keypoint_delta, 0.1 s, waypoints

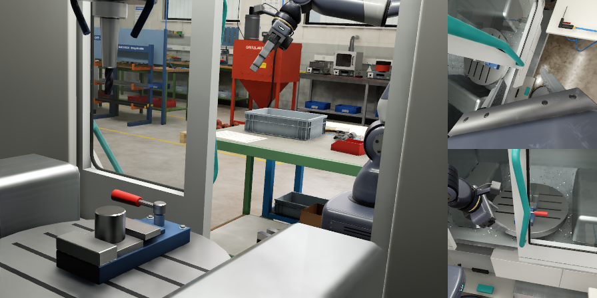R 93 55 1422, -51 84 -19, -3 20 98, 75. Camera 448, 1 20 98, 100 -6 0

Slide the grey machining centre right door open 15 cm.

R482532502493477478459475474
